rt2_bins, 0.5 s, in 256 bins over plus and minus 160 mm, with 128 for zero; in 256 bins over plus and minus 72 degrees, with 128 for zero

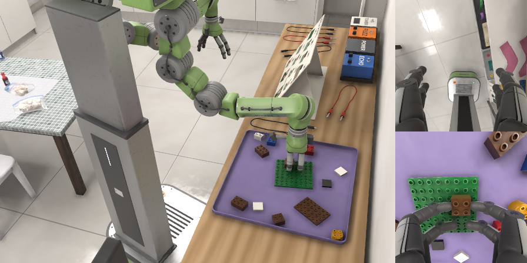R 174 -587 24, 0 0 -100, 89 45 0, 27, tips 18 -21 131, 18 22 131, -18 15 128, -18 -15 128. L 580 51 107, 0 0 -100, 0 -100 0, 126, tips 18 74 147, 18 -74 147, -18 -74 147, -18 74 147. Base. Camera -808 -1023 1068, 58 51 -64, 61 -79 -9

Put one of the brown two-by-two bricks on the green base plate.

0 128 128 124 128 128 129 231 128 128 128 128 128 128 128 128 128 128 128 128 128 128 128 128 128 128 0 128 128 128 128 128 128 128 128 128 128 128 128 128 128 128
